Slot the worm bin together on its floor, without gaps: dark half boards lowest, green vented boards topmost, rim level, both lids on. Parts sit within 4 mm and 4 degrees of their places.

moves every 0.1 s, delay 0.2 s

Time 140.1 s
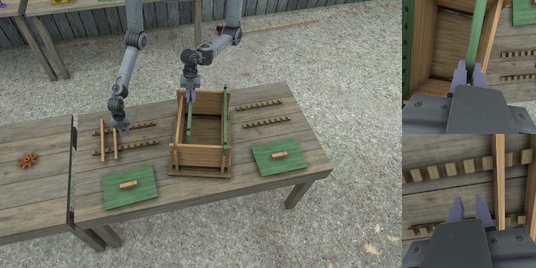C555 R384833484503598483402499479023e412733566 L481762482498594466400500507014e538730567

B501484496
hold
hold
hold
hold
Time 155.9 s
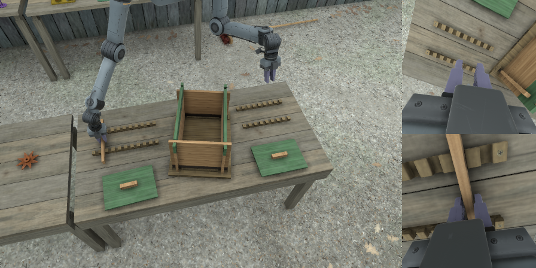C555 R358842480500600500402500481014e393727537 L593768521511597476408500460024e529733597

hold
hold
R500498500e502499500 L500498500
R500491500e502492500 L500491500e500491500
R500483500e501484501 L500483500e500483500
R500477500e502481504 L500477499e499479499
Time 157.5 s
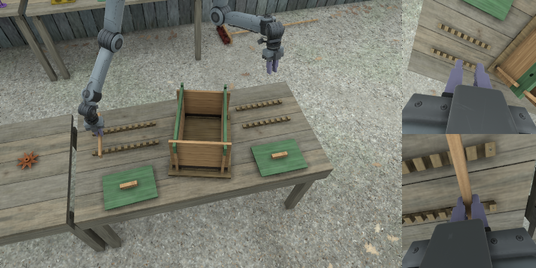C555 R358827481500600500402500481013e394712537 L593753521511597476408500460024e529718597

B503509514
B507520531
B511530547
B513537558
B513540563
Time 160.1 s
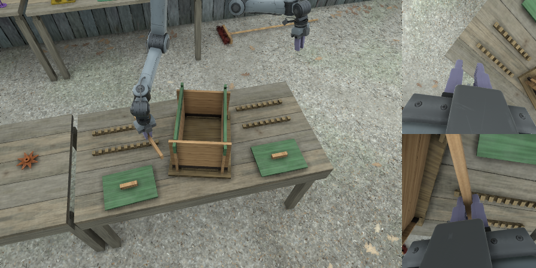C555 R434792454500600500416500445013e452718541 L639753567517597480424500434024e556718620

R528454496501491499500
R535461497501488500500
R543475502500486500500
R549488509500484500500
R550496518500483500500
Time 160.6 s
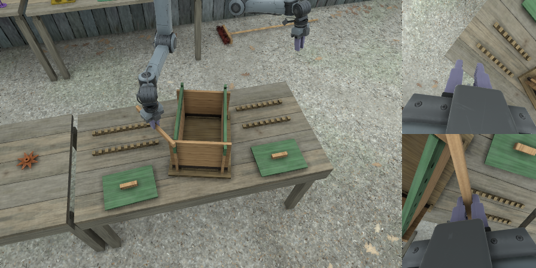C555 R449767452500600500427500432013e461718541 L639753567517597480424500434024e556718620

R546498526500483500500
R542498534501484499500
R538499539501486499500
R534499542500487500500
R530498545500488500500
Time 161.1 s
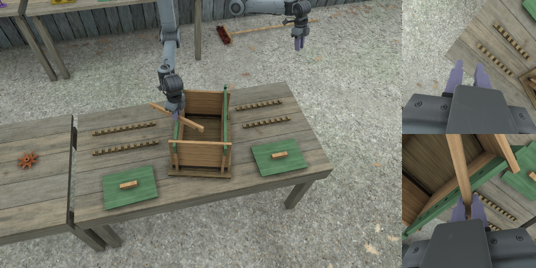C555 R475765465500600500451500413013e466719555 L639753567517597480424500434024e556718620

R528498547501488500500
R526499548501489500500
R524499548500490500500e479494534
R522499550500490499500e473493531
R520500550501491499500
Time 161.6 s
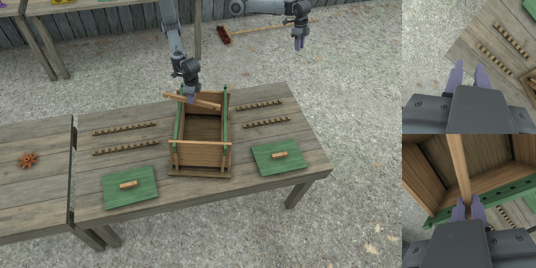C555 R491764490500600500472500404013e461717575 L639753567517597480424500434024e556718620

R519502549501492500500
R518507547500492500500
R515513542500493500500
R510518529501495500500
R505519514501497499500
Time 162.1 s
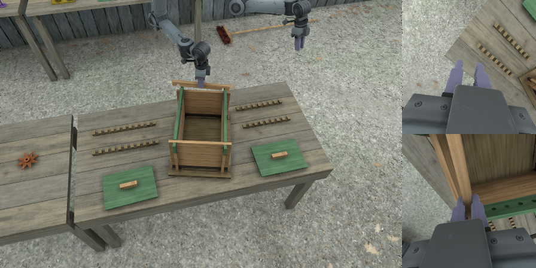C555 R503766516500600499488499401013e443714583 L639753567517597480424500434024e556718620

R502512505
R500504501500500500500
hold
hold
hold
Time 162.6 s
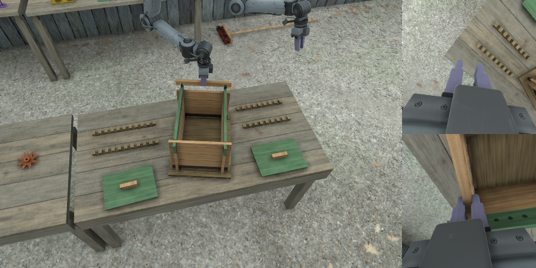C555 R505772523500600500492500400013e439713581 L639753567517597480424500434024e556718620

hold
R500506499
R501512499
R500514500499500500500
R500513501
R500512500
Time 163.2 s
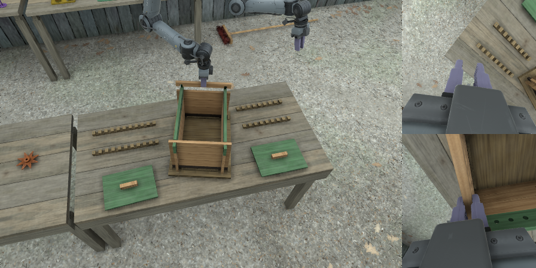C555 R505775522500600500492500400013e436714578 L639753567517597480424500434024e556718620

R501512500
R500512500
R499511500
R500506500
hold
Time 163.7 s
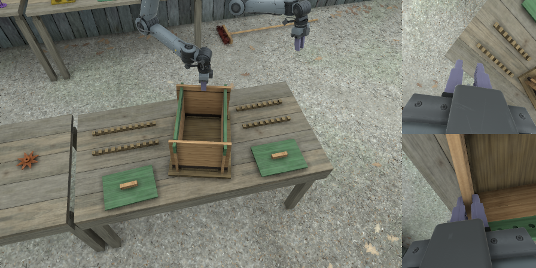C555 R505782522500600499492499400013e433714573 L639753567517597480424500434024e556718620

hold
R500502500500500500511
hold
hold
hold
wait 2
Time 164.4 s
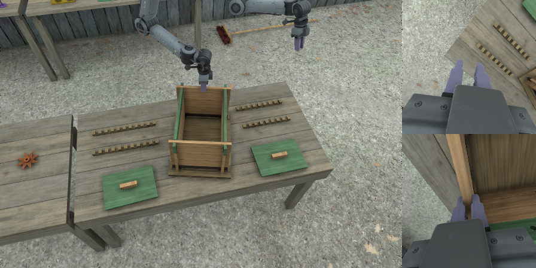C555 R505783522500600500492500400014e433714573 L639753567517597480424500434024e556718620

R500493499
R501482500
R500473499500501500500
R497467496500503500500
R491469490499507500500
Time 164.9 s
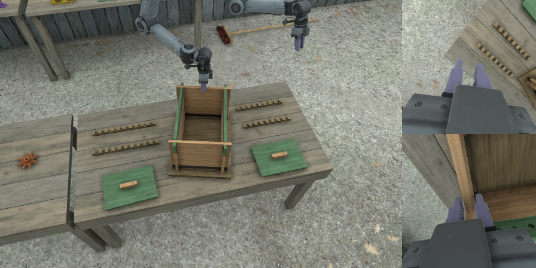C555 R505778522500600499492499400024e436714577 L639753567517597480424500434024e556718620

R484478482498512500500
R480487475497516500520
R478494473496518500500
R478497472496519500500
R477498472497519500500
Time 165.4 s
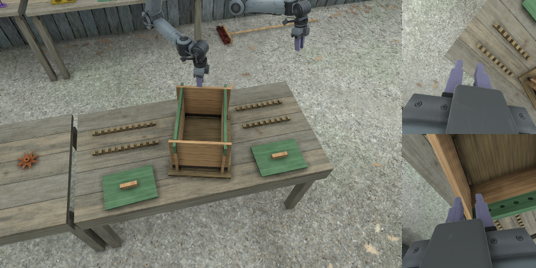C555 R498766513500600496472496404024e441713584 L639753567517597480424500434024e556718620

R478499472497519500500
R478500472496518500500
R477500472496518500500
R477499473496518500500
R478499472496519500500
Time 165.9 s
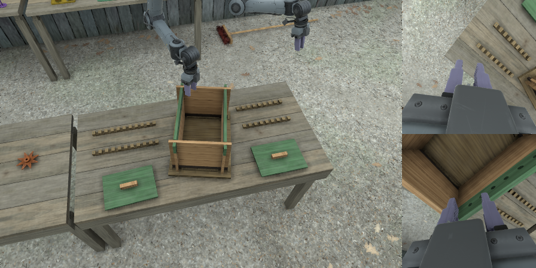C555 R485765498498599490440491421044e443714582 L639753567517597480424500434024e556718620

R477499472497519500500
R477500472497518500500
R478500473496518500500
R477499473496518500500
R477499473497518500500
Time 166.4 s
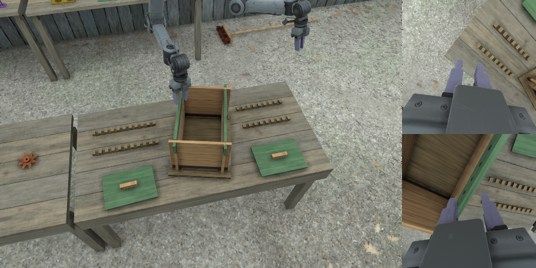C555 R472765483494599485416487447044e443716575 L639753567517597480424500434024e556718620

R477499473497518500500
R477499473496519500500
R477500473496519500500
R477500473496518500500
R477499473496518500500
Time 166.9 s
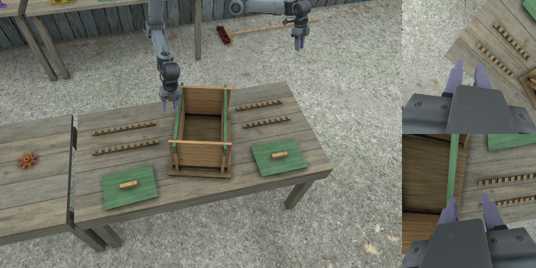C555 R459765469488598482403485481044e443718565 L639753567517597480424500434024e556718620

R477499473497518500500
R477499473497518499500
R477499473496519499500
R477499474496519500500
R477499474497518500500
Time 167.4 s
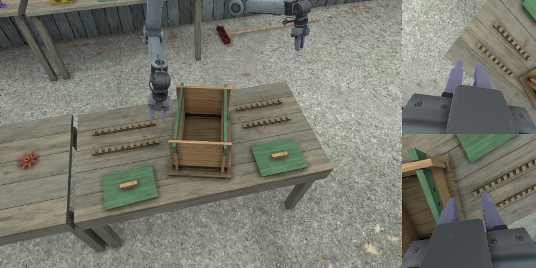C555 R446765454483597481402486517044e441718552 L639753567517597480424500434024e556718620

R478499473497518500500
R478499473497518500500
R477499474496518500500
R477499474496518500500
R477499474497519500500
